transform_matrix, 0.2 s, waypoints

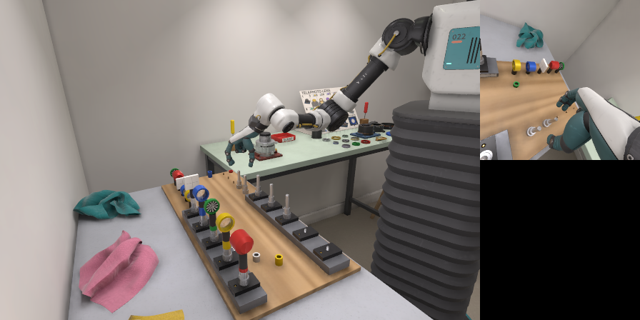R 435 -532 120, 0 1 -100, 33 -94 -1, 58, tips 15 10 124, 24 83 126, 6 83 125, -10 40 66, -21 39 60. Base. Camera 1096 114 459, -67 -66 -34, -69 72 -4
matrix: 0.943 0.332 0.000 0.435 0.332 -0.943 0.007 -0.532 0.002 -0.007 -1.000 0.120; gripper: 0.058; thumb: 0.015 0.010 0.124; index: 0.024 0.083 0.126; middle: 0.006 0.083 0.125; ring: -0.010 0.040 0.066; little: -0.021 0.039 0.060
base: 0.000 0.000 0.000

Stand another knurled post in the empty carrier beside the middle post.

matrix: 0.940 0.341 0.001 0.429 0.341 -0.940 0.007 -0.548 0.003 -0.006 -1.000 0.109; ring: -0.010 0.040 0.065
